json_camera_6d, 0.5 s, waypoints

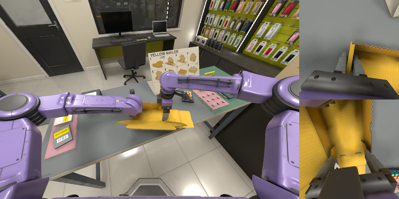R 84 65 573, 0 70 72, 4 -72 70, 94. L -94 73 639, -8 24 97, 99 9 6, 20. Base. Head 0 46. Camera 533, 0 -70 -72
{"right": {"position": [0.084, 0.065, 0.573], "rotation": [-0.999, -0.022, 0.028, 0.035, -0.717, 0.696], "gripper": 0.094}, "left": {"position": [-0.094, 0.073, 0.639], "rotation": [0.071, -0.968, 0.243, 0.994, 0.089, 0.064], "gripper": 0.020}, "base": [0.000, 0.000, 0.000], "head": [-0.002, 0.801]}

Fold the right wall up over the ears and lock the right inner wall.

{"right": {"position": [0.174, 0.043, 0.549], "rotation": [-0.900, 0.311, -0.305, -0.436, -0.640, 0.633], "gripper": 0.005}, "left": {"position": [-0.095, 0.077, 0.648], "rotation": [0.063, -0.974, 0.217, 0.993, 0.083, 0.081], "gripper": 0.020}, "base": [0.000, 0.000, 0.000], "head": [-0.002, 0.801]}
